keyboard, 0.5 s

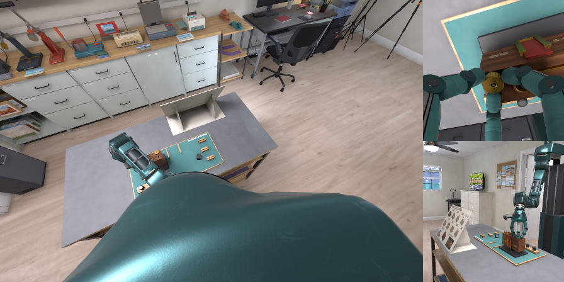R -423 720 288, 0 100 -1, 94 0 -33, 25, tips 0 -21 152, 18 10 152, -18 11 153. Base. Camera 858, 0 87 50, 100 0 0

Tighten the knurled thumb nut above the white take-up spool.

> r3 q26 z5 thumb 0 1 0
